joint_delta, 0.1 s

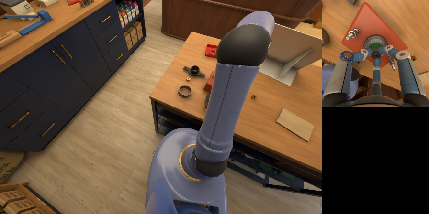R joints -13 30 -44 90 22 68 67, 518 -149 120, 0 0 -100, -21 -98 0, 18, tips 0 -17 146, 18 6 146, -11 11 145. Torso joints 463. Base. Head 8 62. Camera 4 160 628, 47 6 -88, 14 -99 0

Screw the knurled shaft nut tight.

R485507476500514505604485t500521489i472490483m518480485 B500500500 E499500
